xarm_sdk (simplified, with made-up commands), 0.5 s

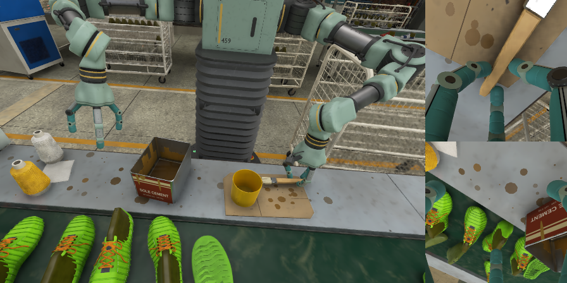R 501 -384 169, 25 -11 -96, -8 99 -13, 123, tips 0 -69 147, 60 34 147, -60 35 147. L 471 252 31, 7 1 -100, -43 -90 -3, 28, tips 0 25 147, 13 -7 149, -23 -12 147. Camera 924 -24 541, -76 -4 -65, -10 99 6
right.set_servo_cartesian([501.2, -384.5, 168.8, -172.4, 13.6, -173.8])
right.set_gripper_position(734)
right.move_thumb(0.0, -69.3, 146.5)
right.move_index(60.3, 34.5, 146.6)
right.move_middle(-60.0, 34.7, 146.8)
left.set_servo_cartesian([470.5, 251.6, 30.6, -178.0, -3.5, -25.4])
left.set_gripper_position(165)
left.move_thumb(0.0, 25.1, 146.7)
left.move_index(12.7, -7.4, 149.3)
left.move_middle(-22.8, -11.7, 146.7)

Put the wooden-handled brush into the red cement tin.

right.set_servo_cartesian([501.0, -384.6, 168.9, -172.4, 13.6, -173.8])
right.set_gripper_position(733)
right.move_thumb(0.0, -70.0, 146.5)
right.move_index(60.1, 34.5, 146.7)
right.move_middle(-60.8, 34.4, 146.7)
left.set_servo_cartesian([471.9, 223.0, 118.9, -181.3, 3.5, -15.7])
left.set_gripper_position(77)
left.move_thumb(0.0, 24.6, 147.0)
left.move_index(7.3, -4.3, 147.1)
left.move_middle(-21.5, -13.0, 146.6)
